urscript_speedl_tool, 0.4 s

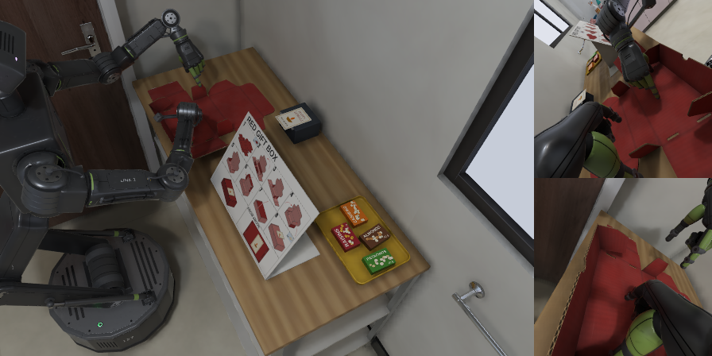R -263 1174 1128, 2 100 2, -17 -1 99, 68, tips 14 -11 123, 14 100 125, 6 44 73, -10 41 65, -21 39 59. L -259 1071 1317, 11 99 7, -56 0 83, 59, tips 15 3 125, 15 -99 125, 6 -44 74, -10 -40 66, -21 -39 60. Base. Camera 1188, 2 79 61, 100 -3 0

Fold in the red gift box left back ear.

speedl(in_tool([0.000, 0.000, 0.000, 0.00, 0.00, 0.00]), a=5) # right
rq_move(83) # right
set_thumb([0.000, 0.000, 0.000]) # right
set_index([0.000, 0.000, 0.000]) # right
set_middle([0.000, 0.000, 0.000]) # right
set_ring([0.000, 0.000, 0.000]) # right
set_little([0.000, 0.000, 0.000]) # right
speedl(in_tool([0.001, 0.001, 0.009, 0.00, 0.00, 0.00]), a=5) # left
rq_move(172) # left
set_thumb([0.001, -0.032, -0.002]) # left
set_index([0.001, 0.040, 0.000]) # left
set_middle([0.000, 0.000, 0.000]) # left
set_ring([0.000, 0.000, 0.000]) # left
set_little([0.000, 0.000, 0.000]) # left
set_base([0.000, 0.000, 0.000])
